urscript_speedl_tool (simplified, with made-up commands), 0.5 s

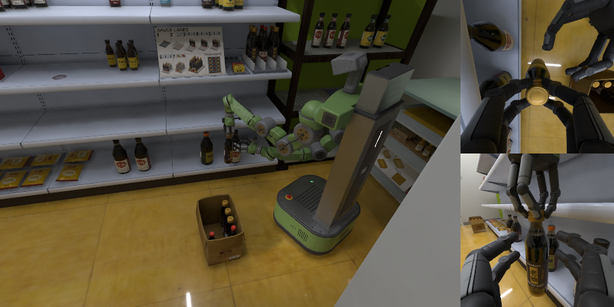R 80 991 1435, -89 0 46, 46 0 89, 61, tips 19 -38 146, 18 38 146, -18 38 147, -18 -39 146. L 15 943 1469, 0 100 0, 27 0 -96, 12, tips 19 13 145, 18 -14 145, -18 -16 145, -18 17 145. Base. Camera 1489, 2 60 80, 100 -3 0

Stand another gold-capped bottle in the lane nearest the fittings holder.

right: speedl(in_tool([0.003, -0.003, 0.106, 0.01, 0.00, 0.02]), a=5)
right: rq_move(141)
right: set_thumb([0.000, 0.002, 0.001])
right: set_index([0.000, 0.003, 0.000])
right: set_middle([0.000, 0.003, 0.000])
right: set_ring([0.000, -0.003, 0.000])
left: speedl(in_tool([0.000, 0.000, 0.000, 0.00, 0.00, 0.00]), a=5)
left: rq_move(255)
left: set_thumb([0.000, 0.000, 0.000])
left: set_index([0.002, 0.000, 0.000])
left: set_middle([0.000, 0.000, 0.000])
left: set_ring([0.000, 0.000, 0.000])
set_base([0.000, 0.000, 0.000])
